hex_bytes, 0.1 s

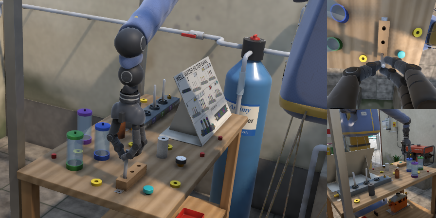R -67 674 1379, -1 100 0, 92 1 -40, 0, tips 0 -11 176, 15 15 178, -15 5 176. Base. Camera 798, 3 35 94, 100 -8 0

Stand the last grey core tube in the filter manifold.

8237F6774800800800FF6800800800800800800800800800800800800
